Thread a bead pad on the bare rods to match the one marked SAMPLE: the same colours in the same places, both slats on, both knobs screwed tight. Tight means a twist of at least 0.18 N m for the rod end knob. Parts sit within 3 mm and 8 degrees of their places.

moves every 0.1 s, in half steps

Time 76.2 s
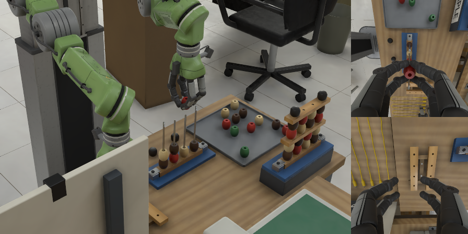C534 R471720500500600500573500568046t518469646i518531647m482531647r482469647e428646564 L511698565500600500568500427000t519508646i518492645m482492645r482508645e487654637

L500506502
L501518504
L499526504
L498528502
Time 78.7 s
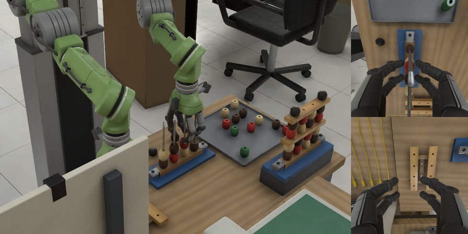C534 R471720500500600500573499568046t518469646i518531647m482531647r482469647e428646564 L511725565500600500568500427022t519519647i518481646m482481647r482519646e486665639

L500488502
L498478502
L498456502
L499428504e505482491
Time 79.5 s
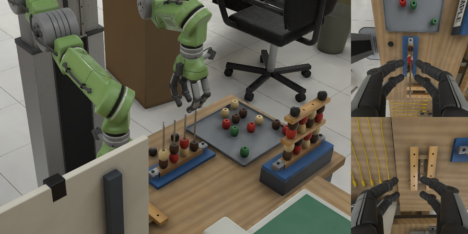C534 R471720500500600501573499568046t518469646i518531647m482531647r482469647e428646564 L514700571500600499568499427022t519519647i518481646m482481647r482519646e487658640

L553492594502498502500
L556512600502496500500
L554528598502496500500
L551546593502496500500
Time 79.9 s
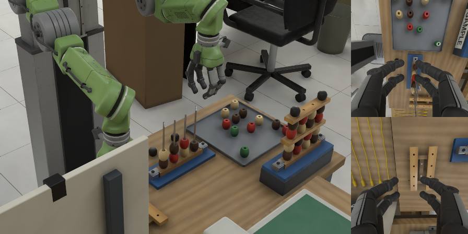C534 R471720500500600500573499568046t518469646i518531647m482531647r482469647e428646564 L526704591500600499570500429022t519519647i518481646m482481647r482519646e486660653

L548558587502496500500
L547564583502496500500
L545566584500496498500
L545566584500496498500
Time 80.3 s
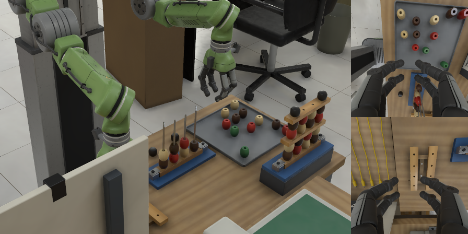C534 R471720500500600500573499568046t518469646i518531647m482531647r482469647e428646564 L536718609499600499572500431022t519519647i518481646m482481647r482519646e482667661

L542566580502496498500
L540566576502496498500
L533564561
L523560541
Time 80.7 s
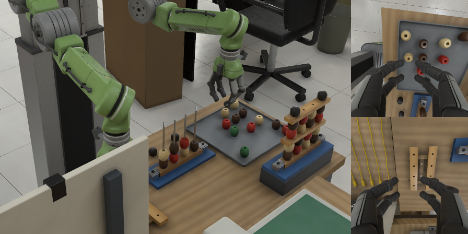C534 R471720500500600500573500568046t518469646i518531647m482531647r482469647e428646564 L544732623499600500574501433022t519519647i518481646m482481647r482519646e480671665

L512550522
L504534510
L499518504500498498500
hold
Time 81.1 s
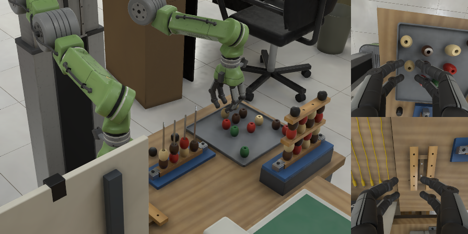C534 R471720500500600500573500568046t518469646i518531647m482531647r482469647e428646564 L545738625500600500574500433022t519519647i518481646m482481647r482519646e480673665

L498500500
hold
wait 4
L498498500
hold
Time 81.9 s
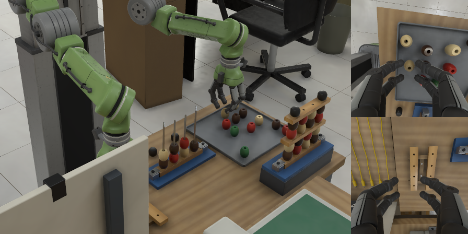C534 R471720500500600500573500568046t518469646i518531647m482531647r482469647e428646564 L545738625500600500574500433022t519519647i518481646m482481647r482519646e479673665

hold
hold
R506504509 L498514500t500495500i500505500m500505500r500495500
R514512520 L498530500
R527524536 L498532500t500495500i500505500m500505500r500495500
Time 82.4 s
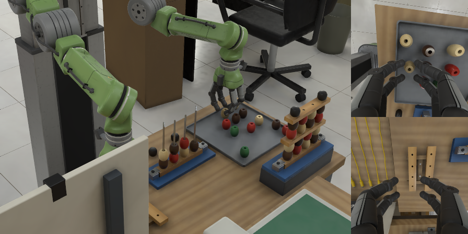C534 R472721502500600500573500568046t518469646i518531647m482531647r482469647e429647565 L545741624500600500574500433015t519516647i518484647m482484647r482516647e480673665

R539536550 L498524502t500495500i500505500m500505500r500495500
R544544557 L498514502t500495500i500505500m500505500r500495500
R542548558 Lt500498499i500502499m500502499r500498499
R530550542 Lt500497498i500505498m500505498r500495498
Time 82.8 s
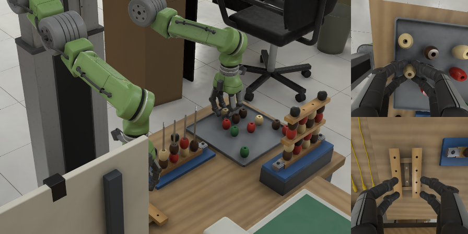C534 R481730513500600500573500568046t518469646i518531647m482531647r482469647e431651570 L545745625500600500574500433005t519510647i518489646m482489646r482511646e480674665

R516548524 Lt500497499
R508536509
R501522504 L498496500
R498508500 L498486500
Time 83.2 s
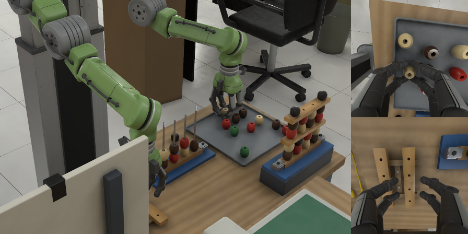C534 R484738516500600500573500568046t518469646i518531647m482531647r482469647e433654570 L545745624500600500574500433000t519508646i518492645m482492645r482508645e480674665

L498470500
L495444495
L489424486500502500500
L477420459
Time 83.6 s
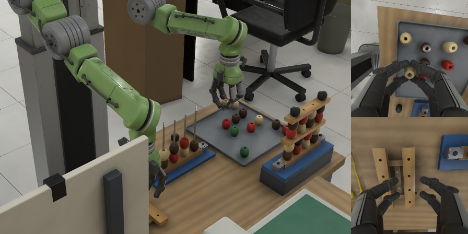C534 R484739516500600500573500568046t518469646i518531647m482531647r482469647e433654570 L544734623501600500574499433000t519508646i518492645m482492645r482508645e479672666

R498500500 L464426435500504502500
L458432420
L457436414500504502500
L457440414500506502500
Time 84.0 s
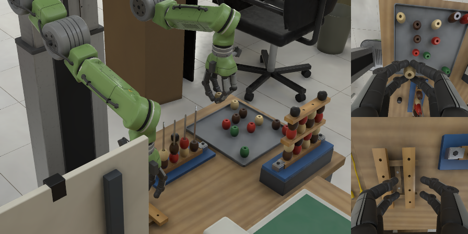C534 R484739516500600500573500568046t518469646i518531647m482531647r482469647e433654570 L536719607501600500572500431000t519508646i518492645m482492645r482508645e482668662

L455438414
L455438416500504502500
L455438416498504502500
L457440418498504502500
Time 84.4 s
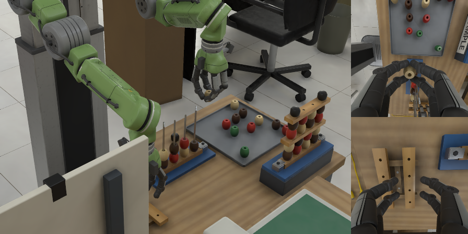C534 R484739516500600500573500568046t518469646i518531647m482531647r482469647e433654570 L527706589500600500570500429000t519508646i518492645m482492645r482508645e486662652

L458444424500504500500
L464456435
L471470448498502502500
L480490467498502502500
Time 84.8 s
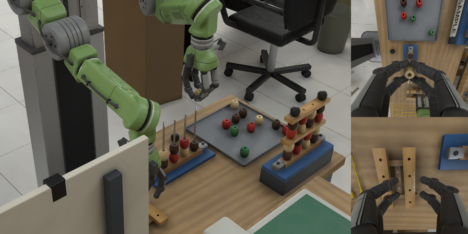C534 R484739516500600500573500568046t518469646i518531647m482531647r482469647e433654570 L519697574500600501568500427000t519508646i518492645m482492645r482508645e488655642

L489504486
L497506496e503510495
Le502508498
hold
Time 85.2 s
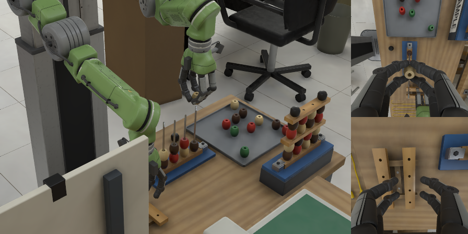C534 R484739516500600500573500568046t518469646i518531647m482531647r482469647e433655570 L518698572500600500568500427000t519508646i518492645m482492645r482508645e489656640

L498500502
hold
L499502504
L499506504
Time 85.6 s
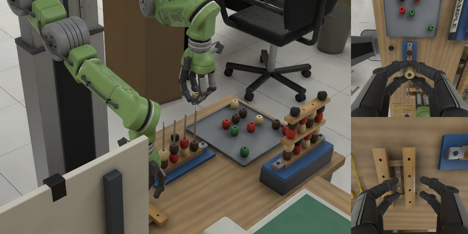C534 R484739516500600500573500568046t518469646i518531647m482531647r482469647e433655570 L518698572500600500568500427000t519508646i518492645m482492645r482508645e489656640

L501512504
L500518502
L498524502
L498532502
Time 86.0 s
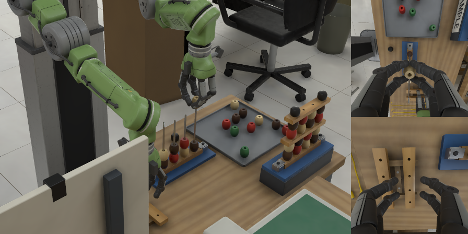C534 R484739516500600500573500568046t518469646i518531647m482531647r482469647e433655570 L518702572500600500568501427000t519508646i518492645m482492645r482508645e488658641

L498548502
L500566502
L500578502
L498576502
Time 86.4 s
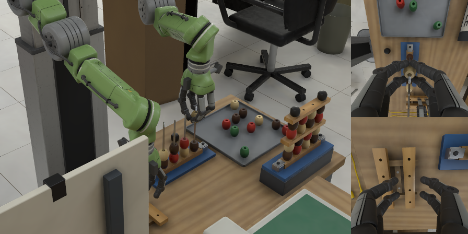C534 R484739516500600500573500568046t518469646i518531647m482531647r482469647e433655570 L518716572499600501568501427000t519508646i518492645m482492645r482508645e488664642

L498560502498500498500
L498542502
L498520502
hold
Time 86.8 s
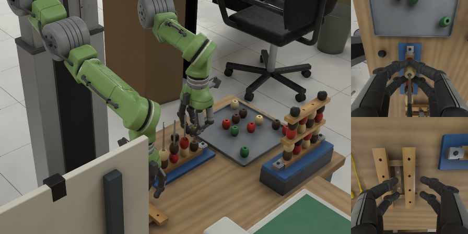C534 R484739516500600500573500568046t518469646i518531647m482531647r482469647e433655570 L518726572500600500568500427000t519508646i518492645m482492645r482508645e487667643

hold
hold
hold
R500512502498500500500t500505500i500495500m500495500r500505500 Lt500501500i500501500r500499500
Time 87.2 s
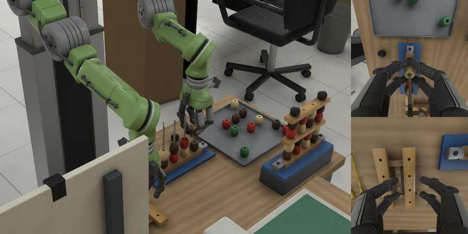C534 R484739516500600500573500568045t518470646i518531647m482531647r482469647e433655570 L518726572500600500568500427000t519508646i518492645m482492645r482508645e487667643

R501526504t500511500i500489500m500489500r500511500 Lt500505501i500496501m500496501r500504501
R499528504t500511500i500488500m500488500r500512500 Lt500509500i500491501m500491501r500509501
R498524502t500504499i500493498m500493498r500507498 L498494502t500509500i500490501m500490501r500510501
Rt500499500i500499500m500499500r500501500 L498484502t500506500i500492501
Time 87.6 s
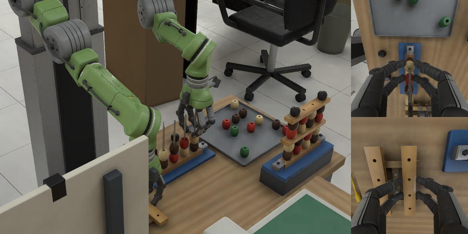C534 R484745516500600500573500568026t518479646i518521646m482521646r482479646e434656569 L518725573500600500568500427018t519517646i518484646m482484646r482517646e487667643

R498504502t500505499i500493498m500493498r500507498 L500470500
Rt500513496i500482494m500482494r500518494 L500442500
Rt500519492i500473488m500473488r500528488 L500418502
Rt500519492i500472488m500472488r500528488 L508408509
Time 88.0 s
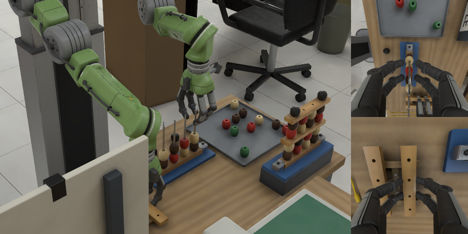C534 R484745516500600500573500568022t518481646i518519646m482519646r482481646e434656569 L519711572500600499568499427022t519519646i518481647m482482646r482519646e488663643

R498498502t500518493i500474489m500474489r500526489 L521416517
R498486502t500517493i500475489m500475489r500525489 L547464535
R499470504500498500500t500516494i500476490m500476490r500524490 L568518553
R504448510500488500500i500477490m500477490 L578546562
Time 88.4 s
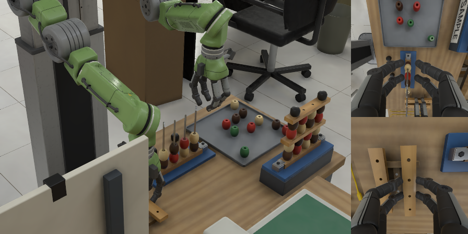C534 R484741517500600500572500570022t518481646i518519646m482519646r482481646e433656570 L529707580500600500568500427022t519519646i518481647m482481646r482519646e490661645

R507430519500476500500r500523490 L579550559
R509426527500468502500e495474517 L579552559
R509430531500462502500t500515494i500478491m500478491r500523491e497468517 L579552559e520526513
R509436531500460502500r500522491 L577552560
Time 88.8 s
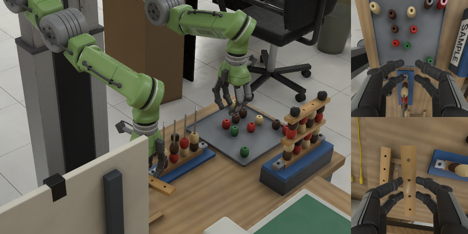C534 R486726522500600499553501585022t518481646i518519646m482519646r482481646e431651575 L547719593499600500568501427022t519519646i518481647m482481646r482519646e494666648

R509442531500460502500 L577554560
R509442529502462500500 L574552554
R509444529502462502500 L565554550
R509446529500460502500 L547552537
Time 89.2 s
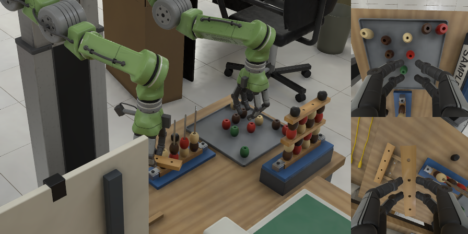C534 R488714528500600499527501596022t518481646i518519646m482519646r482481646e429647578 L562731604499600500568501427022t519519646i518481647m482481646r482519646e500669650

R509448529500460502500 L528550523
R507450531502460500500 L512538510
R508454535502460500500 L501524504
R511462543500462502500e502498514 L496512501e498500500
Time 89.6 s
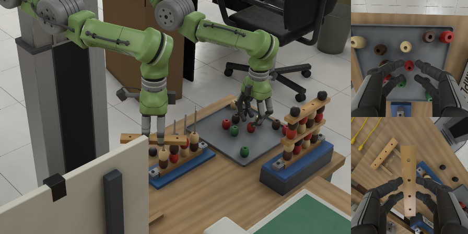C534 R491704535500600499497501600022t518481646i518519646m482519646r482481646e429642582 L564738606499600500568500427022t519519646i518481647m482481646r482519646e501670650

R514470546500462502500e502508514 Le500500498
R517478552502462500500e503508516
R518486556502462500500e503510516 Le502500500
R518494558500462500500e503506516
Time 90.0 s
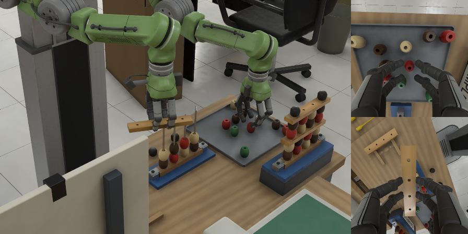C534 R495700546500600499469501595022t518481646i518519646m482519646r482481646e428644585 L564738605500600500568500427022t519519646i518481647m482481646r482519646e501670650

R518498560500460500500e503500518
R519500564502460500500e503502518
R520500566502462500500e505512515 Le502500500
R519500564500466500500e507510515
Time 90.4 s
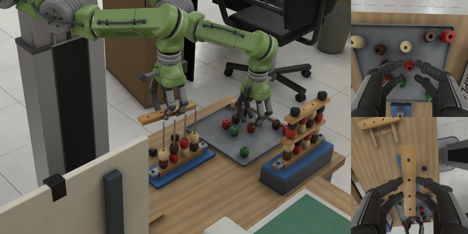C534 R499700560500600499443501582022t518481646i518519646m482519646r482481646e428645589 L564739606500600500568500427022t519519646i518481647m482481646r482519646e501670650

R518498560500470500500e506502513
R512498545502478500500e506498509
R505498528502488500500e505498505
R502498512e502500502
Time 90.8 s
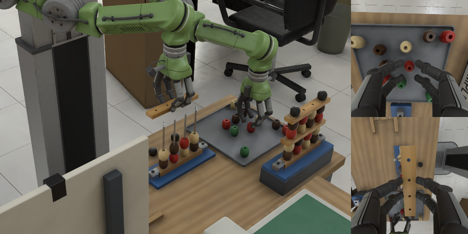C534 R502700568500600499432500574022t518481646i518519646m482519646r482481646e429646592 L564739606500600500568500427022t519519646i518481647m482481646r482519646e501669650

R499498504500498500500e502500500
Re502500500
hold
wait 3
R496500499
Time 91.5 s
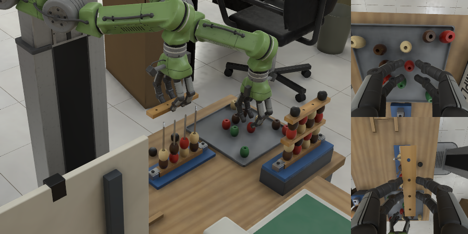C534 R502700568499600499432500573022t518481646i518519646m482519646r482481646e429646592 L564739606500600500568500427022t519519646i518481647m482481646r482519646e501669650

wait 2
R498498500
hold
R498498500
R501498496
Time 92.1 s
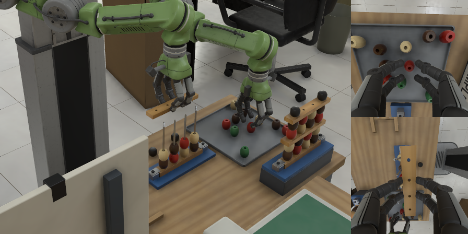C534 R502700568499600499432500573022t518481646i518519646m482519646r482481646e429646592 L564739606500600500568500427022t519519646i518481647m482481646r482519646e501669650

R508498488502500498500
R517498479
R520500474
R517500479 L498498500
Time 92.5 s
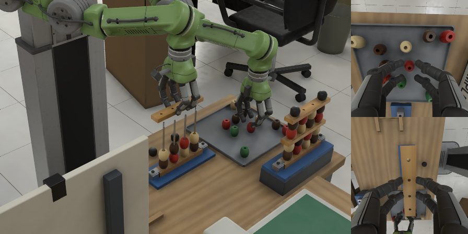C534 R506700563500600501432500573022t518481646i518519646m482519646r482481646e433645590 L564739606500600500568500427022t519519646i518481647m482481646r482519646e501669650

R510502486
R503502493
hold
hold
